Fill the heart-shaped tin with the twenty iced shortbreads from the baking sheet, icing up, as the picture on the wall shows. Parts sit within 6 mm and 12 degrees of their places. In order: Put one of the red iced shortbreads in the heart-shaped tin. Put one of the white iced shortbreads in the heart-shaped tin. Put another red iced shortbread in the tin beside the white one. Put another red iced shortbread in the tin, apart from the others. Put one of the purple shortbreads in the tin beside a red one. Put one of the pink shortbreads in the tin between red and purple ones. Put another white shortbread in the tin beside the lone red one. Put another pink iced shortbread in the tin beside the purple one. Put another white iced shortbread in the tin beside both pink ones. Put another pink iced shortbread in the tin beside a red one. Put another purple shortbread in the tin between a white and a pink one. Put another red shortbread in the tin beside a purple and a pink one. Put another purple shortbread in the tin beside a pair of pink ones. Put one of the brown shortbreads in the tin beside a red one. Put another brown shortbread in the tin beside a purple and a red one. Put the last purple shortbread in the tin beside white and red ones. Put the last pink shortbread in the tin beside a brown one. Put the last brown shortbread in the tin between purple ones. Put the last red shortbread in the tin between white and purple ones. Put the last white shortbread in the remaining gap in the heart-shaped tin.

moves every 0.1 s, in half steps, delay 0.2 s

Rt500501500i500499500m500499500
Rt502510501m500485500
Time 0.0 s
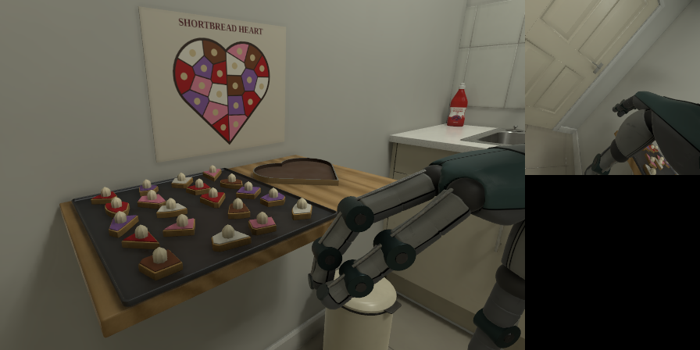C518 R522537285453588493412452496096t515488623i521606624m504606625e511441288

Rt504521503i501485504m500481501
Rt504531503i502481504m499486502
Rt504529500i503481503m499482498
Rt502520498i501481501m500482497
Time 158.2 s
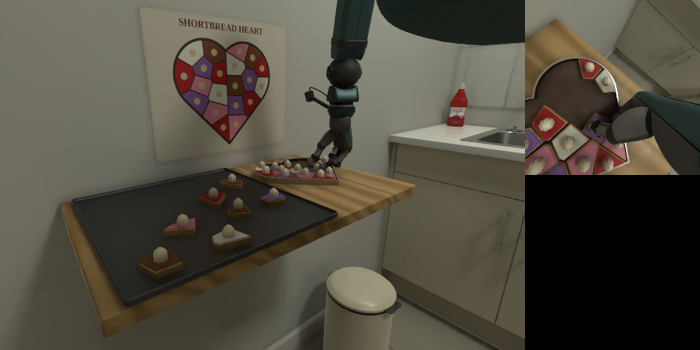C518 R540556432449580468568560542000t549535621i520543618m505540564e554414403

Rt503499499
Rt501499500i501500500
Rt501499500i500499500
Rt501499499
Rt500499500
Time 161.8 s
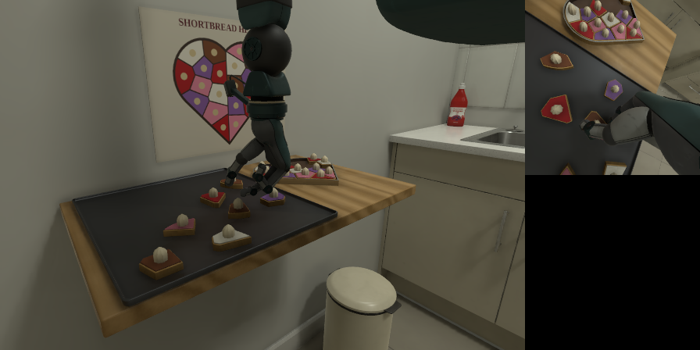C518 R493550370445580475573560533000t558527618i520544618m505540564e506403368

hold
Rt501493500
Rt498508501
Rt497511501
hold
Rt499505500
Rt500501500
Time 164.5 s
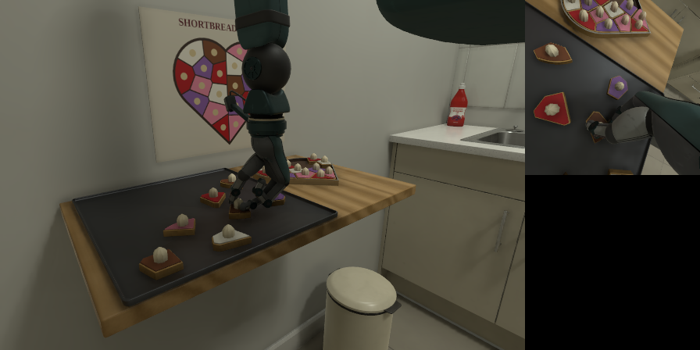C518 R493556370445580475573560533000t549535621i520543618m505540564e503409370

Rt497504500
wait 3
R502500499
R502498499
R500494500
R500486500
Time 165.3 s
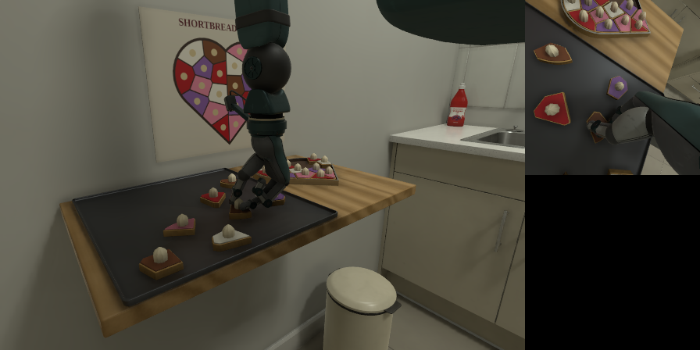C518 R493556370445580475572560534000t548535621i520543618m505540564e503409370

R500478500
R500468500
R501462502
R503464510500492500500
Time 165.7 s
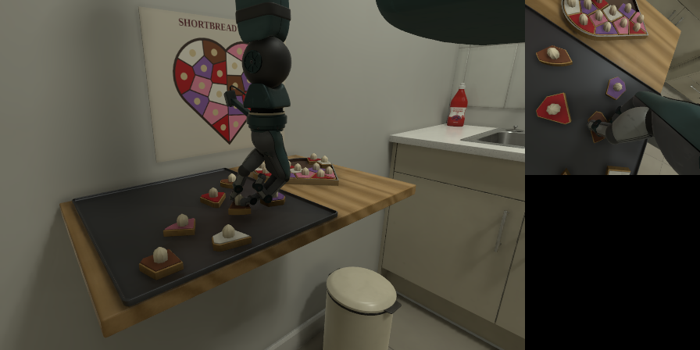C518 R493554370445580475573560533000t548537621i520543618m505540564e504406369

R507472522500480500500
R513482543500464500500
R517488560500448500500
R520494574500436500500
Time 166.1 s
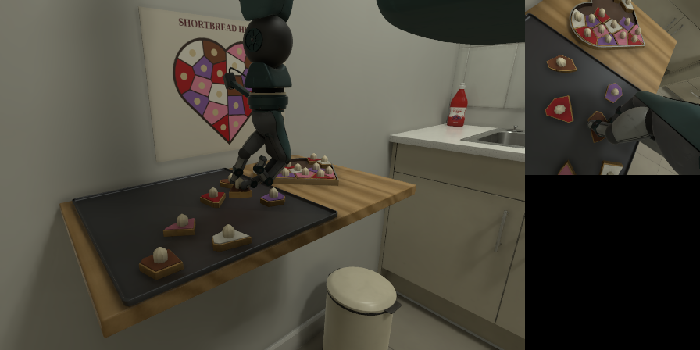C518 R494546372447580471570560538000t548537621i520543618m505540564e509399369

R521498582500428500500
R524500586500424500500
R524500586500422500500
R524500583500422500500
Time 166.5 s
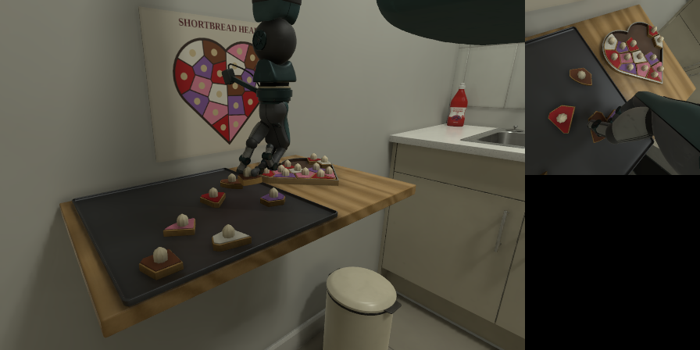C518 R498545384461580454551560561000t548537621i520543618m505540564e518399378

R523500581500422500500
R520500581501422502500
R522500580501424502500
R523500578500424500500
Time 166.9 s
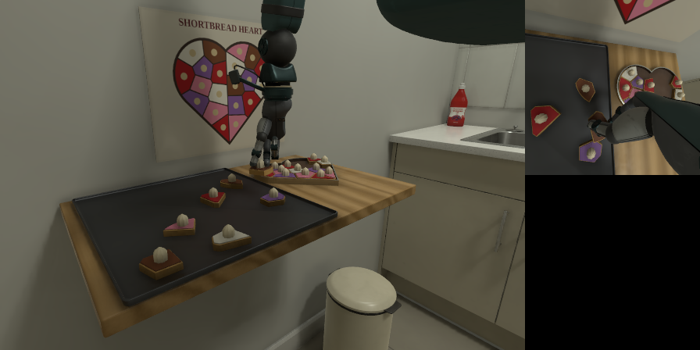C518 R505545404497580440504560580000t548537621i520543618m505540564e526403387

R523500578500422500500
R522500577501422502500
R524500576501422502500
R525500574500424500500
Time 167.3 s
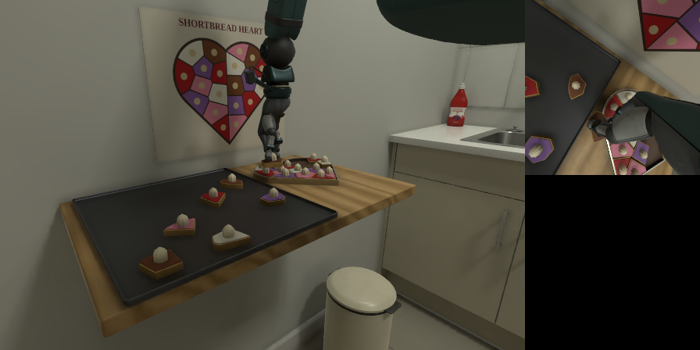C518 R511545422530580448460560569000t548537621i520543618m505540564e530408393

R525500574500424500500
R527500573500422500500
R528500575500422500500
R528498575501422502500
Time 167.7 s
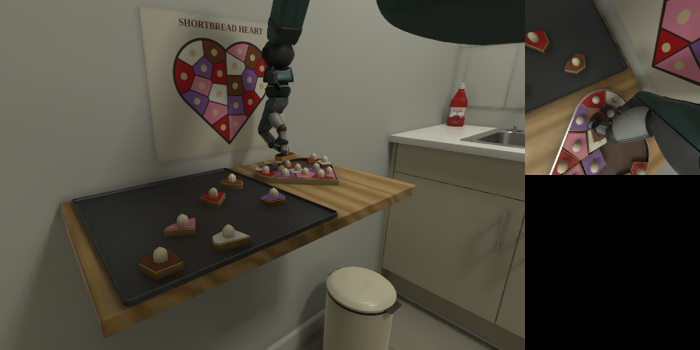C518 R517545439553580472429560537000t548537621i520543618m505540564e533415398

R528500572501424502500
R528502565500432500500
R522506554500444500500
R515512539500460500500
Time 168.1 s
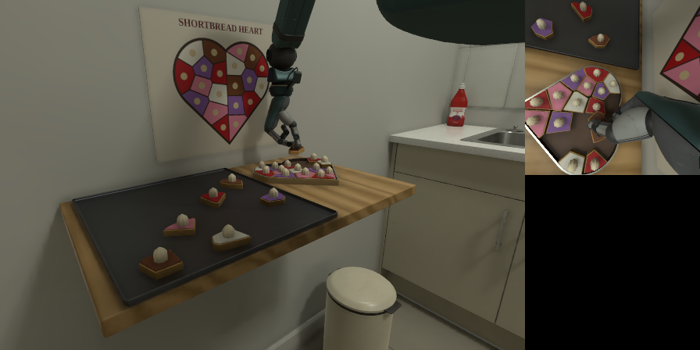C518 R524545456560580505420560493000t548537621i520543618m505540564e537422402

R509516524502474499500
R504510512503486500500
hold
R500498500500500500500
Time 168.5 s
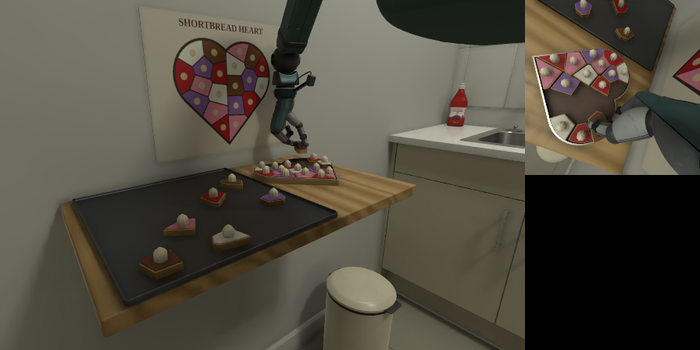C518 R527547466555580524427560468000t548537621i520543618m505540564e539428404

hold
hold
R499504498500494500500
R499506496500486500500
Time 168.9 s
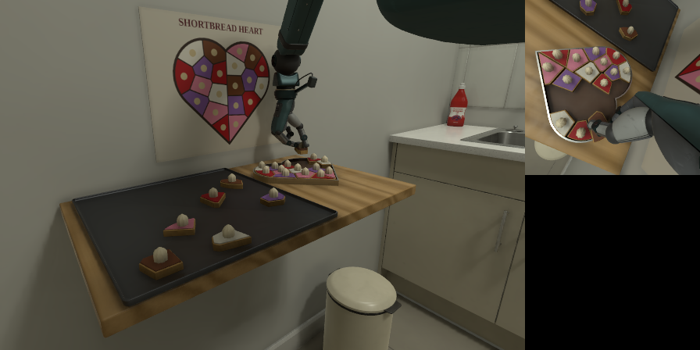C518 R527547466555580525427560467000t548537621i520543618m505540564e539428404

R499508496500482500500
R499510498500484500500
R499518498500490500500
R499524498
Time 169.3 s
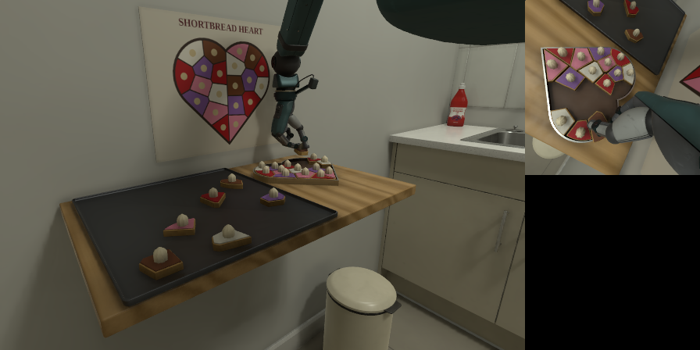C518 R527549466552580530430560461000t548537621i520543618m505540564e539428404

R499524498
R500522500
R502516503
R504514505
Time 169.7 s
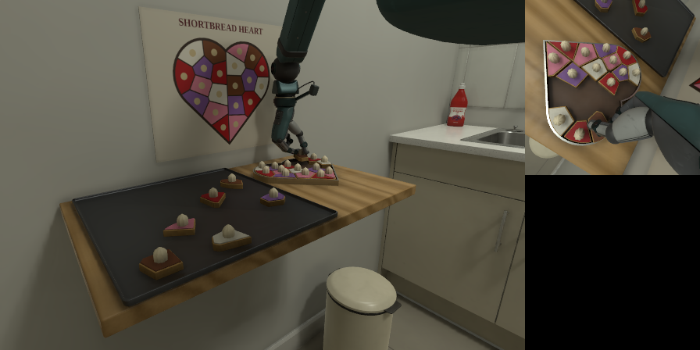C518 R527553466551580532432560458000t548537621i520543618m505540564e538432405

R501508504
R501504502
R500502500
hold
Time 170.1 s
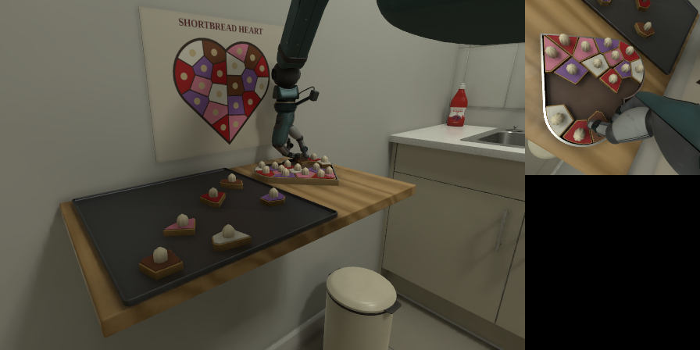C518 R527556466551580532432560458000t548537621i520543618m505540564e538435405

hold
Rt502499499
Rt503499499
Rt503499499
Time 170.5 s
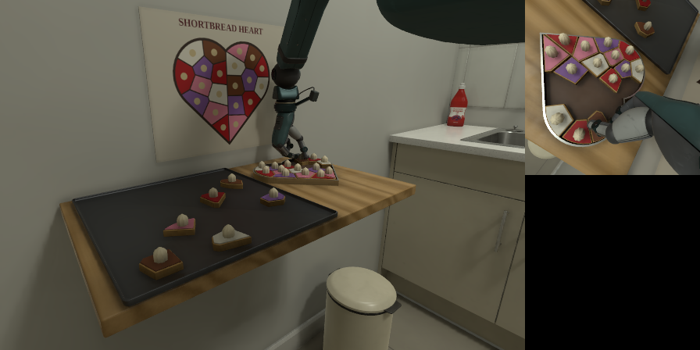C518 R527556467551580532432560458000t548537621i520543618m505540564e538435405

Rt503499499
hold
Rt502499499
Rt500499500
